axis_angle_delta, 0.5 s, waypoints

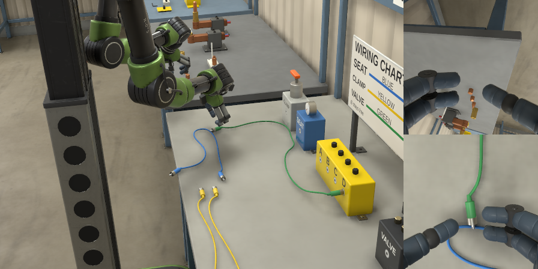R 343 196 47, 15 25 -96, 40 -90 -17, 24, tips 0 -21 130, 12 20 130, -12 20 131. L 236 484 133, 28 47 -83, -96 19 -22, 23, tips 0 21 129, 12 -19 130, -12 -19 130. Base. Camera 95 -1501 849, 10 89 -45, 99 -14 -5

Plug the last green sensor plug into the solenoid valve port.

right position: 0.2 0.8 -4.6; rotation: -0.85 0.49 0.21 17.4; gripper: 2.4; thumb: 0.0 0.0 0.0; index: 0.0 0.0 0.0; middle: 0.0 0.0 0.0
left position: 0.0 0.0 0.0; rotation: 0.99 0.14 -0.04 0.1; gripper: 2.4; thumb: 0.0 0.0 0.0; index: 0.0 0.0 0.0; middle: 0.0 0.0 0.0
base: 0.0 0.0 0.0
